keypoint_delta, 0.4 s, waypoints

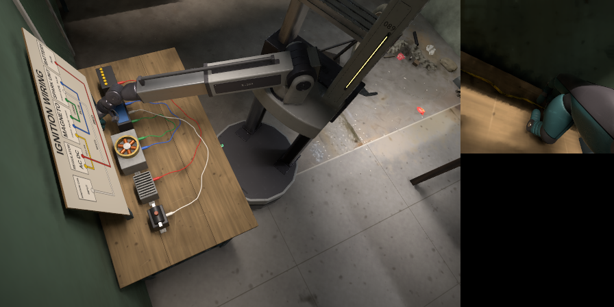R -444 1190 602, -9 97 -20, -96 -14 -25, 1, tips 18 33 103, 19 62 104, 6 36 86, -9 31 78, -18 32 70. Base. Camera 2019, 13 91 40, 99 -14 0

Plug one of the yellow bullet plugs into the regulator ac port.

R500502497504500499495498498t500500500i500501501m500501501r500500500l500500501 B500500500
